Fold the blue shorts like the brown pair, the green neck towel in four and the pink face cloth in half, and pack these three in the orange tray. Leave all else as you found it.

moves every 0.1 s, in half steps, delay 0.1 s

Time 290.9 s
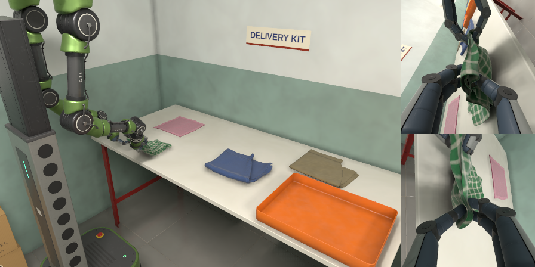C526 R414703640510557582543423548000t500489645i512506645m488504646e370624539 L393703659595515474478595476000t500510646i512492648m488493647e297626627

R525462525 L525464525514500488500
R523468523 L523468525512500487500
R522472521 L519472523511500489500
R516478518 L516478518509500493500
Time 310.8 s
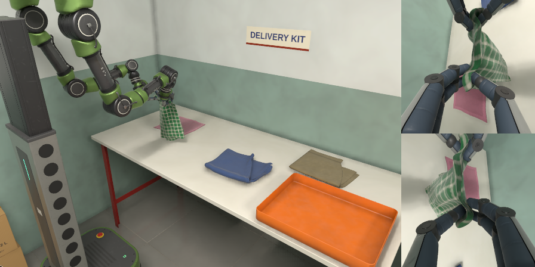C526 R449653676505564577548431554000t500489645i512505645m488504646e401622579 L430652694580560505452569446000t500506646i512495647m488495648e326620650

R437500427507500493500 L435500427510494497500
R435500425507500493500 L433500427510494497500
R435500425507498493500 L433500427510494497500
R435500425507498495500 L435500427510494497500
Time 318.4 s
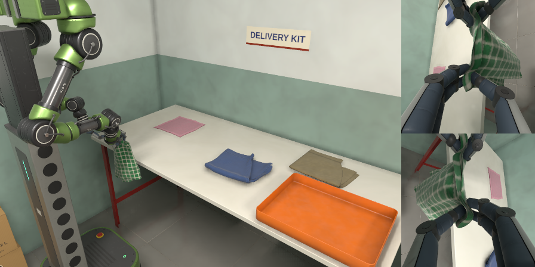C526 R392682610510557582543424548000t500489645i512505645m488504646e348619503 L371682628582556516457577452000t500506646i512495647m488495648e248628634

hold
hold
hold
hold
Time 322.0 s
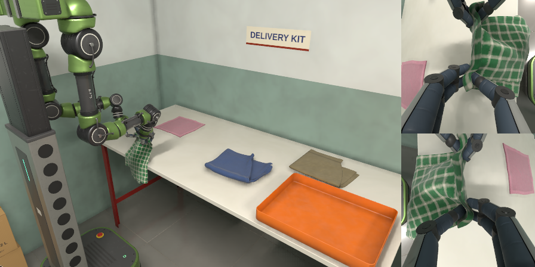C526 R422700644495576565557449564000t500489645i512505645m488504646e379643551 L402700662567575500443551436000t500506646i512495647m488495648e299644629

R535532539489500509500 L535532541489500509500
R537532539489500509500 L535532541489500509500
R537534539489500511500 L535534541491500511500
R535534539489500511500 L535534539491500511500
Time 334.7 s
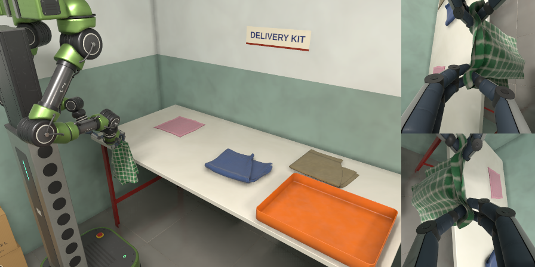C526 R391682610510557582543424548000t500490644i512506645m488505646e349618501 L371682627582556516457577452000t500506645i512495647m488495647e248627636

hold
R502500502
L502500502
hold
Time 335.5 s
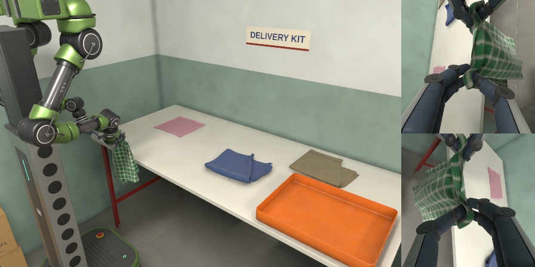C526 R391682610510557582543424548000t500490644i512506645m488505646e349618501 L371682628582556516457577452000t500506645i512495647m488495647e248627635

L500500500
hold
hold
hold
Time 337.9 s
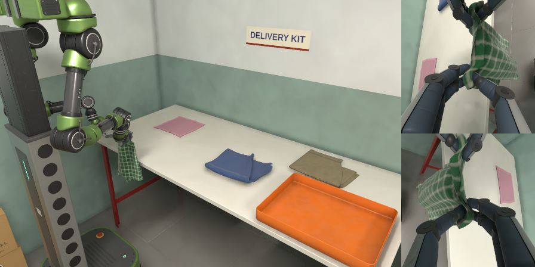C526 R395692632505565576549432555000t500490644i512506645m488505646e367634519 L375692649576564510451568445000t500506645i512495647m488495647e265634611

R546512550489500509500 L546512550491500509500
R546510548489500509500 L546512550491500511500
R546514548489500509500 L544512548491500511500
R544514548489500509500 L544514548491500511500
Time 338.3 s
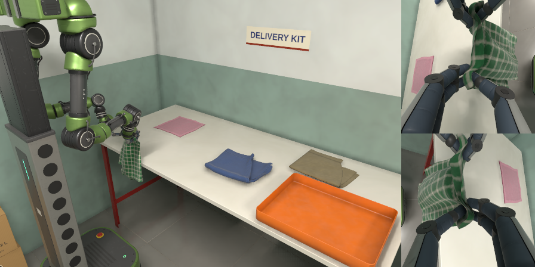C526 R403694640501570572553438559000t500490644i512506645m488504646e371640533 L383694658573568506447562441000t500506645i512495647m488496647e279640616

R544518548489500511500 L542518548489500509500
R543522546491500511500 L542522548489500509500
R541526546491500511500 L541526546489500509500
R539528543489500509500 L539530545491500511500
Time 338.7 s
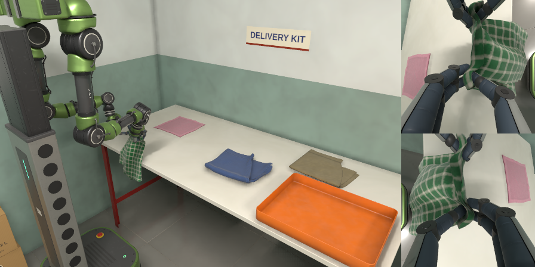C526 R410698649497574567556446562000t500490644i512506645m488504646e377643546 L390698666569572502444555438000t500506645i512495647m488496647e291643623

R539530543489500509500 L537532543491500511500
R537532541489500509500 L537532541491500511500
R537534541491500509500 L537534541489500509500
R537534541489500509500 L537534541489498509500
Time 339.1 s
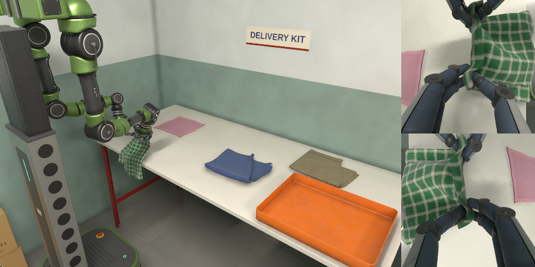C526 R417703656493578562559453566000t500490644i512506645m488504646e384644559 L397704674564576497441547435000t500506645i512495647m488496647e303644632

R537536539489500509500 L535536541489498509500
R537538539489500509500 L535538541491500511500
R537538539491500509500 L537538541491500509500
R537536541491500509500 L537536541491500509500
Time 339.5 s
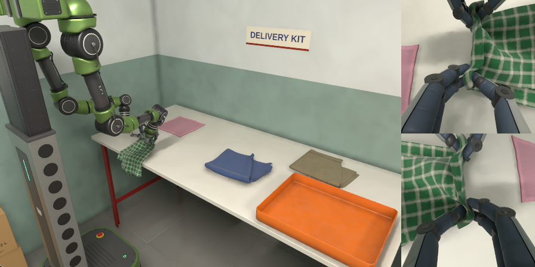C526 R423710663488581557561460569000t500490644i512506645m488504646e392642571 L403710681560580492439540432000t500506645i512495647m488496647e314642641

R539532541491500509500 L539532541491500509500
R539530541491500507500 L537528541493500509500
R535524539491500505500 L535524539493500507500
R530520534493500505500 L530520534495500505500
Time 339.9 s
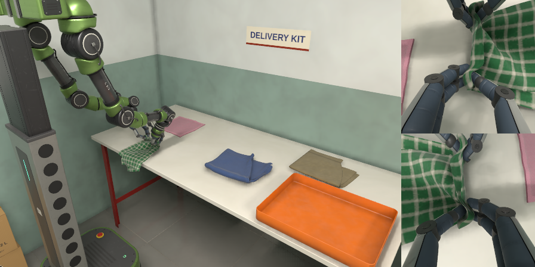C526 R430716670484583553563467571000t500490644i512506645m488504646e402637584 L410716688556582488437533430000t500505645i512495647m488496647e326637652

R523514525 L523514527496500503500
R518510518498500504500 L516508520498500504500
R509504509 L509504511
hold
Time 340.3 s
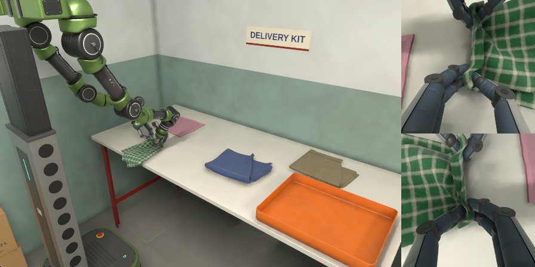C526 R434719675482584551564471571000t500490644i512506645m488504646e409632594 L414719693554583486436529429000t500505645i512495647m488496647e335632661

hold
hold
hold
hold
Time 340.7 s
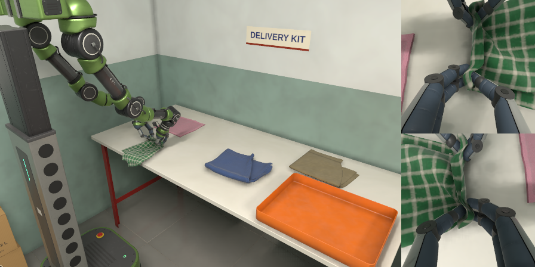C526 R434719675482584551564471571000t500490644i512506645m488504646e410631595 L414719693554583486436529429000t500505645i512495647m488496647e337630662

L498498498
R498496498 L497496496
hold
hold
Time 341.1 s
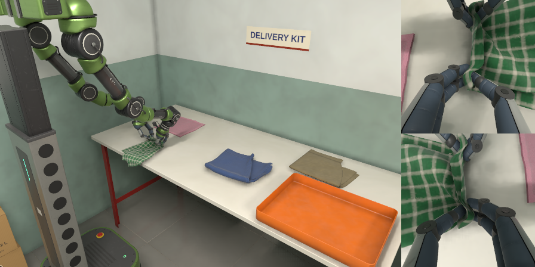C526 R434719675482584550564471571000t500490644i512506645m488504646e410631595 L414719693554583486436529429000t500505645i512495647m488496647e337631662

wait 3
Rm500479489 Lt500473483
Rt500517491i500491495m500487493 Lt500481488i500515491m500515491
Rt500498498i500508500m500507499 Lt500504498i500494498m500494498
Rt500481501i500523502m500520500 Lt500520500i500479499m500479499
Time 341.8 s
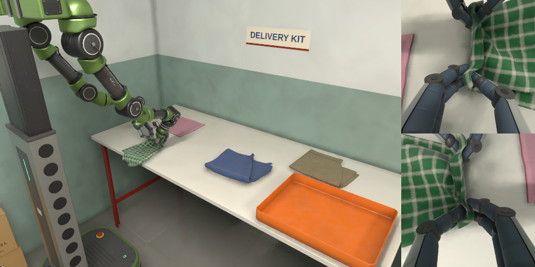C526 R434719675482584550564471571000t500490644i512506645m488505646e410631595 L414719693554583486436529429000t500505645i512495647m488496647e336631661

Rt500476502i500525502m500527501 Lt500528501i500473500m500473500
Rt500479502i500521501m500524501 Lt500525501i500476500m500476500
Rt500490500i500510500m500513500 Lt500513500i500488500m500487500
R498498498t500497500i500503500m500504500 Lt500504500i500496500m500496500
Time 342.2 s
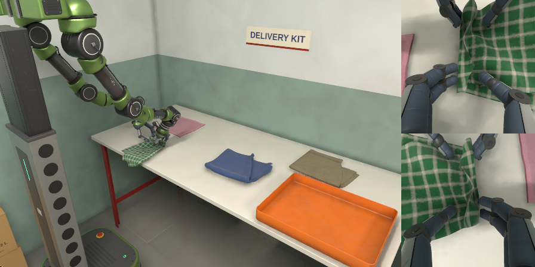C526 R434719675482584550564471571042t500469645i512529647m488528647e410631595 L414719693554583486436529429040t500529645i512472647m488472647e336631661

hold
Rt500501500
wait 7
R502498500500500498500 L502498502
R505498505502500498500 L505498507502500498500
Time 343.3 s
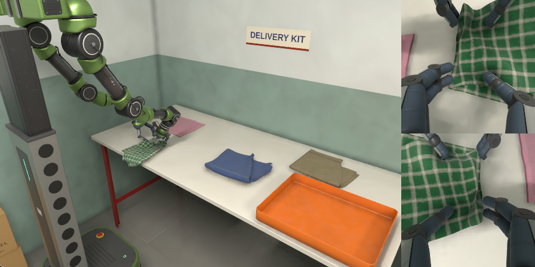C526 R434719675482584550564471571048t500467645i512532647m488532647e410631595 L414719693554583486436529429048t500533645i512468647m488468647e336631661

R509496511504500497500 L509496511502500496500
R512494516505500495500 L512494514505500495500
R516488518507500493500 L516488518507500493500
R516482518511500489500 L518482518511500489500
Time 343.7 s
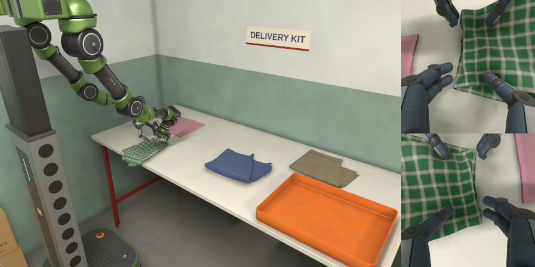C526 R436719677483584552563468571048t500467645i512532647m488532647e411630596 L416719695555582487437532429048t500533645i512468647m488468647e337630663

R512472514513500490500 L512472514513500490500
R507466507511500489500 L505464507513500490500
R502458502509500491500 L502458502511500491500
R500458500509500491500 L500458500509500491500
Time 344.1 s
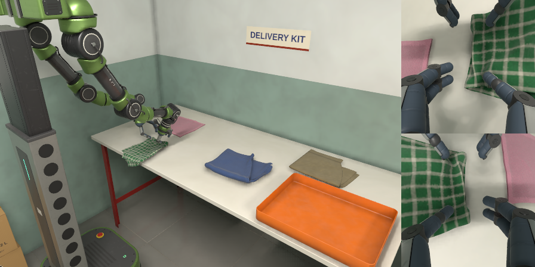C526 R438714680488581558561460569048t500467645i512532647m488532647e409632594 L418714698560580493439540432048t500533645i512468647m488468647e335632661

R498460500509500493500 L500460500507500493500
R498466498507500495500 L498466498505500495500
R498472498504500497500 L498472498504500497500
R498478498 L498480498502500496500
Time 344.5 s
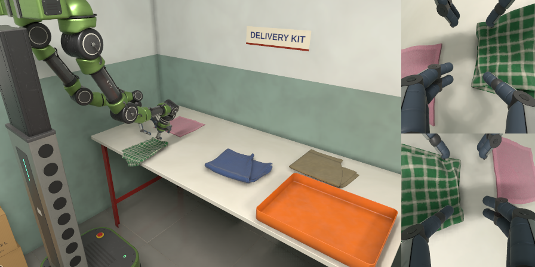C526 R438708680491579561559455567048t500467645i512532647m488532647e406635589 L418708698563578496440545434048t500533645i512468647m488468647e331634657

R500486500502500498500 L500486498
hold
R498498498
hold
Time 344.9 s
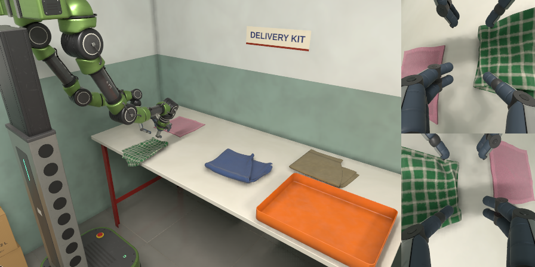C526 R439706680492578562559453566048t500467645i512532647m488532647e405635588 L419706698564577497441546434048t500533645i512468647m488468647e330635656

hold
R492496487502500498500t500498500i500502500m500503500 L491496489502500498500t500503500i500498500m500497500
R483492476504502497500t500492500i500508500m500508500 L481492477506500497500t500508500i500492500m500492500
R471488456507502493500 L469488458509498493500
R463484443509502489500 L459484444511498491500
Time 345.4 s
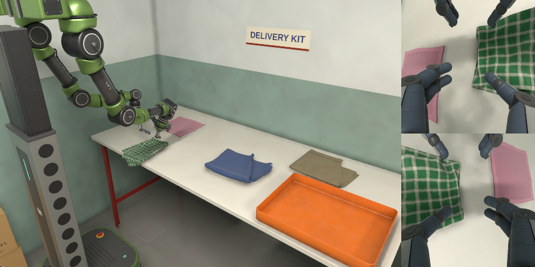C526 R437705678493577563559452565056t500463645i512536647m488536647e403637585 L417705696565576498441548435057t500538645i512464647m488464647e328636654

R451486427512500487500 L449484429513498490500i500498500
R444486416514500486500 L440486418518498488500
R439490410516500484500 L435490411520498486500
R436492405518500482500 L433492409520498486500
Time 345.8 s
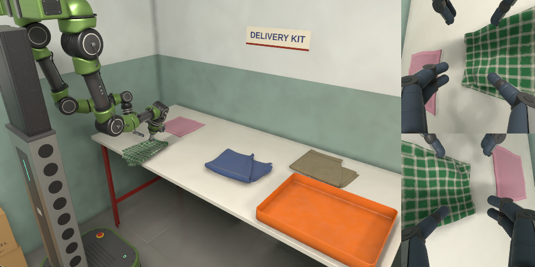C526 R429703666499573568555443561063t500459645i512540647m488539647e392642570 L409703684569572505445557439064t500541645i512460647m488461647e314642641

R436496405518500484500 L433496409518500486500
R433498407516502484500 L433498409518498486500
R435502409516502486500 L433502411516498486500
R433506409514502486500 L431506410516498486500
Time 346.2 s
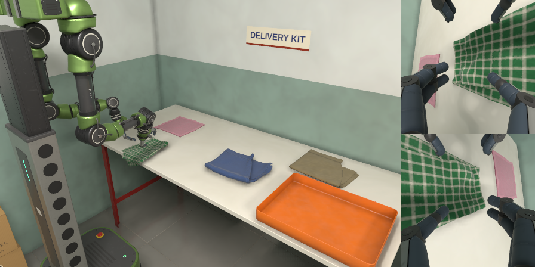C526 R419702650506566575549433555063t500459645i512540647m488540647e378643549 L398702669574566514451568445064t500541645i512460647m488460647e295643627

R433510409514500486500 L431510410516500488500
R433516409514500486500 L431516412516498488500
R433520409516500486500 L431520412516498488500
R435526411516502486500 L432526415516498486500
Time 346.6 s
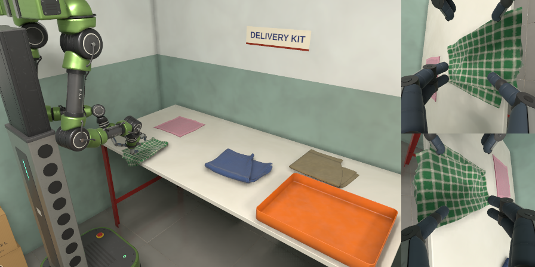C526 R408704635512559580543424549063t500459645i512540647m488540647e366638530 L386704654578559521456576451064t500541645i512460647m488460647e275639619

R436536417514502486500 L434536419516500486500
R441548426512502487500 L439548426514500488500
R453558442509500491500 L449558441511500491500
R465564455507500495500 L463562457507500495500
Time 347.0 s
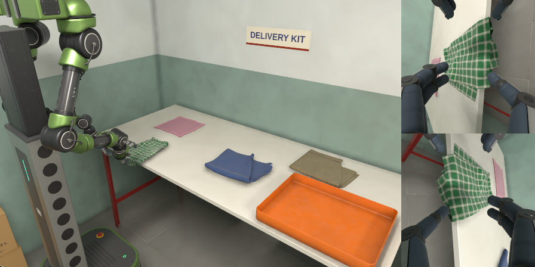C526 R397710621517551584538417542063t500459645i512540647m488540647e361630513 L375710641582550526463583458064t500541645i512460647m488460647e259634625

R480556471504500497500 L477556473
R486546482 L486546482500500498500
R493526491 L491528489
hold
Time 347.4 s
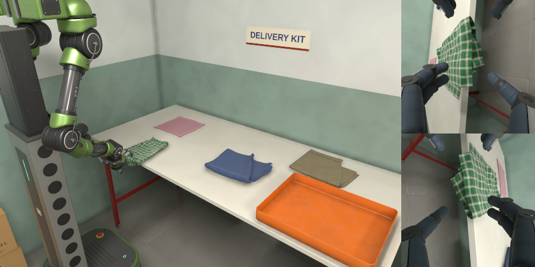C526 R393719616518548586536415540063t500459645i512540647m488540647e365629509 L371719636583548528464585460064t500541645i512460647m488460647e257633634

R498504500500500500500
L500500500
hold
B499500500
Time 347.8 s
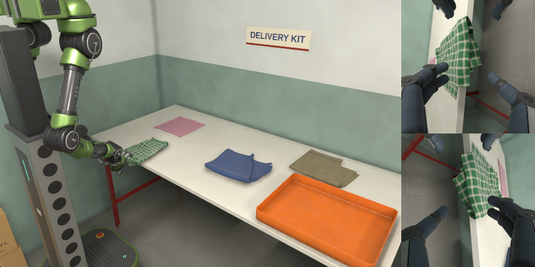C526 R393720616518548586536415540063t500459645i512540647m488540647e366629509 L371720635583548528465585460064t500541645i512460647m488460647e258633635

B493500500
B481500500
B467500500
B455500500
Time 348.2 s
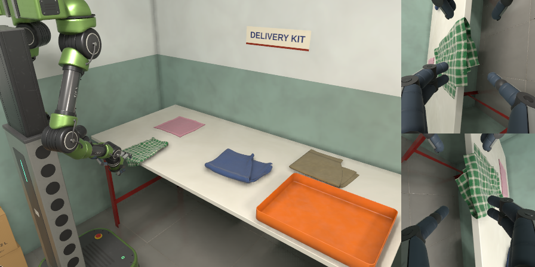C526 R391721614518548586536416540063t500459645i512540647m488540647e364629507 L369720633583548527464584460064t500541645i512460647m488460647e256633633

B446500499
B440500499
B437500499
R502500502 B439501500
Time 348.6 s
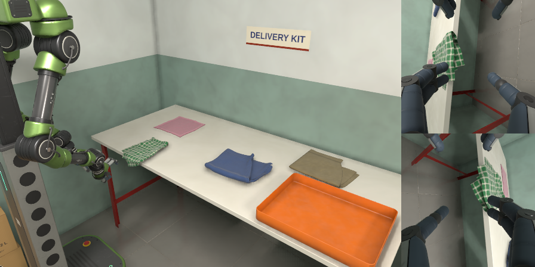C526 R375720595518548586536415540063t500459645i512540647m488540647e350629490 L353720615583548527465585460064t500541645i512460647m488460647e242633618

B443501500
B451500500
B461500500
B474500500
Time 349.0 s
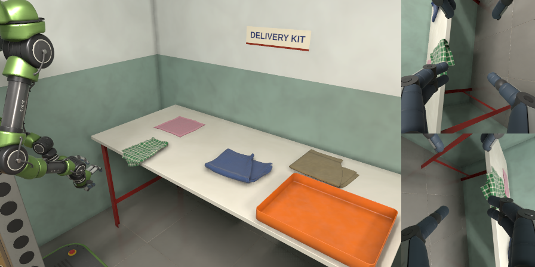C526 R359720579518548586535415539063t500459645i512540647m488540647e334629473 L337720598584548527465585460064t500541645i512460647m488460647e226633600

B487500500
hold
hold
hold
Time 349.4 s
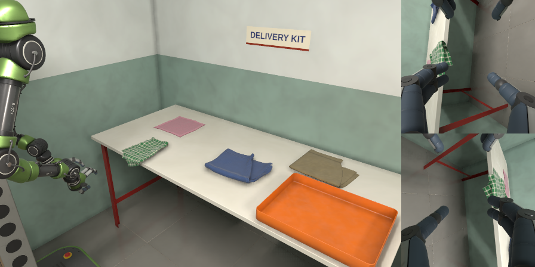C526 R356720575518548586536415539063t500459645i512540647m488540647e329629468 L334720594583548527465585460064t500541645i512460647m488460647e221633594

hold
hold
hold
hold
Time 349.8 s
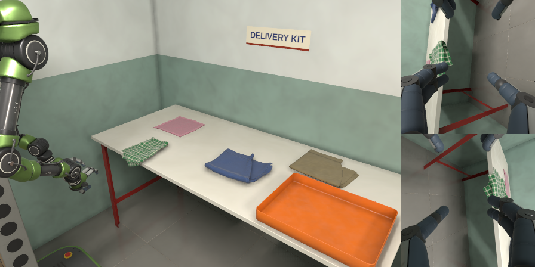C526 R356720576518548586536415540063t500459645i512540647m488540647e329629468 L335720595583548527464585460064t500541645i512460647m488460647e221633595

hold
hold
hold
R500506500e500506500 L500506500e500506500
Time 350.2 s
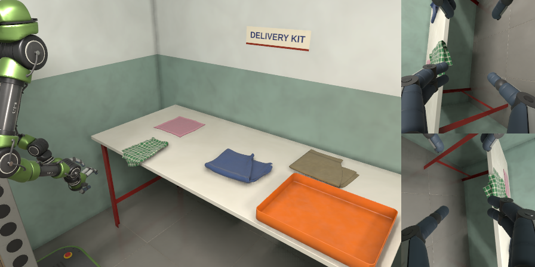C526 R356720575518548586536415540063t500459645i512540647m488540647e329629468 L334720595583548527464585460064t500541645i512460647m488460647e221633594

R500518500e500520500 L500518500e500520500
R500536500e500538500 L500536500e500538500
R500554500e500552502 L500554500e502550500
R500568500e501558506 L500568500e506558501
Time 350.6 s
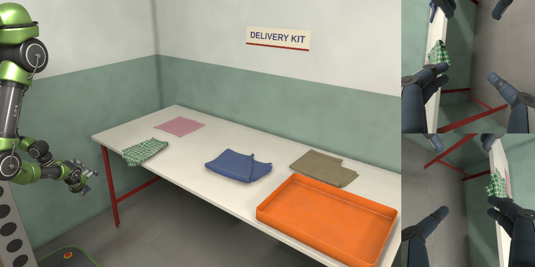C526 R356724575518548586536415540063t500459645i512540647m488540647e329631468 L334724595583548527464585460064t500541645i512460647m488460647e221636594

R500564500e501558504 L500564500e504556501
R500560500e502556502 L500560500e502556500
R500554500e500554500 L500554500e500554500
R500554498e500554500 L500554500e500554500
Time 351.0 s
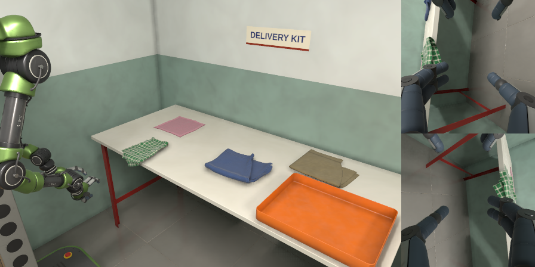C526 R356735576518548586536415539063t500459645i512540647m488540647e329641469 L335735595583548527464585460064t500541645i512460647m488460647e222645594

R500552500e500552500 L500552500e500552500
R500550500e500552498 L500550500e498552500
R500542500e499550494 L500542500e494550501
R500528500e497538494 L500528500e492540501
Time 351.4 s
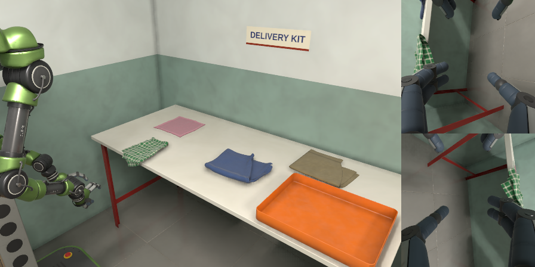C526 R356744576518548586536415540063t500459645i512540647m488540647e329650469 L335744595583548527464585460064t500541645i512460647m488460647e222655594

hold
hold
hold
hold
Rt500501500i500499500m500499500 Li500499500m500499500
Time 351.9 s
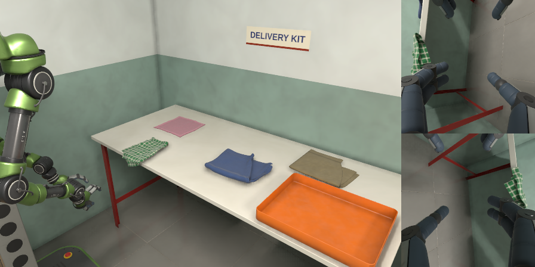C526 R356746575518548586536415540063t500459645i512540647m488540647e329655468 L334746595583548527464585460064t500541645i512460647m488460647e221659594

R500498502499498496500t500503500i500498500m500498500 L501498504t500509500i500491500m500490500
R501496504495496489500t500512499i500491499m500491499 L503496510t500517500i500482500m500482500
R501492506494492481500t500503500i500498500m500498500 L504494517502500498500t500516500
R503488508491490477500t500512498i500490499m500490499 L507492523
R504484513490488470500t500496500i500501500m500502500 L508488529
